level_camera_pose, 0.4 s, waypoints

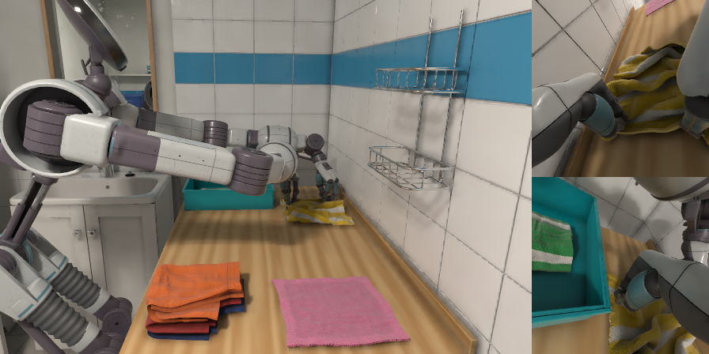R 102 520 1521, 1 100 1, 44 -2 90, 0, tips 18 49 153, 27 59 153, 5 63 155. L 265 520 1544, 0 100 -1, -57 1 82, 0, tips 18 -47 151, 30 -55 152, 6 -57 153. Base. Camera 543, 0 26 96, 100 -1 0
R526630630501600501544498590000t500500500i500500500m500500500 L566630636500600499443501582000t500500500i500500500m500500500 B500500500

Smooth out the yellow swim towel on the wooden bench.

R526626630500600501544499590000t506526490i501485494m502490494 L566626636500600499443501582000t506481493i499511494m501505497
